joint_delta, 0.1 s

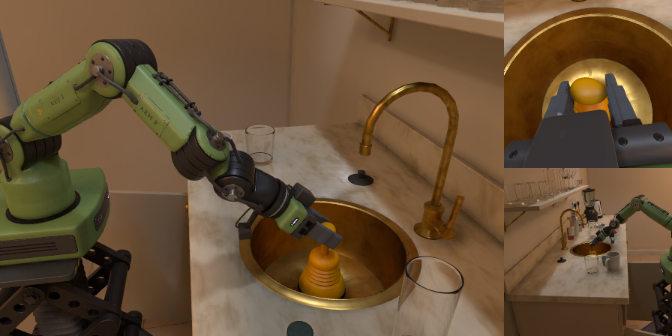R joints 31 53 -9 85 -35 -3 -25, 596 -233 31, 77 5 -63, 7 -100 0, 44. Torso joints 203. Camera 363 -806 468, 14 88 -45, 99 -16 -1

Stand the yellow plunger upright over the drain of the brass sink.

R500507500501500494497517
